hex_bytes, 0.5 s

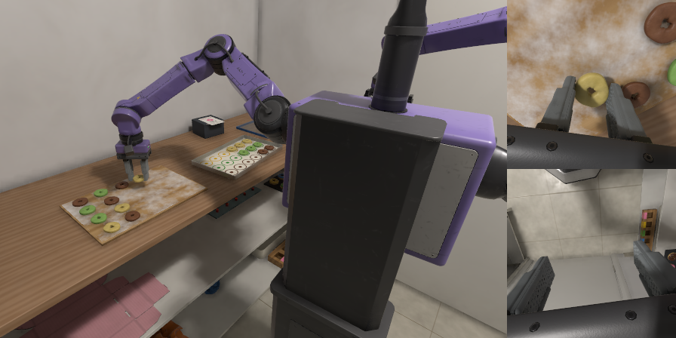R 383 267 830, 0 100 0, -82 0 57, 94. L -375 479 860, -1 100 0, -100 -1 -8, 38. Base. Camera 534, 1 46 89, 100 -2 0

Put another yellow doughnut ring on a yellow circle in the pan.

8008008008008008000003803DC7B77F9803A919B6800800800
